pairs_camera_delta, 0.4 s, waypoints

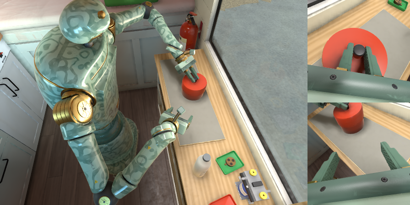R 123 52 832, 43 -31 85, 87 38 -30, 86. L 232 -132 1033, 57 81 12, -73 57 -37, 22. Base. Camera 901, -3 -57 -82

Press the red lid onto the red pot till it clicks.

R: position x=+2 y=+0 z=+0 rotation rx=+0.0 ry=-0.1 rz=+0.0 | L: position x=+0 y=+1 z=+2 rotation rx=+1.0 ry=-0.9 rz=+0.5 grip=-21 | base forward=+0 left=+0 turn_left=+0.0
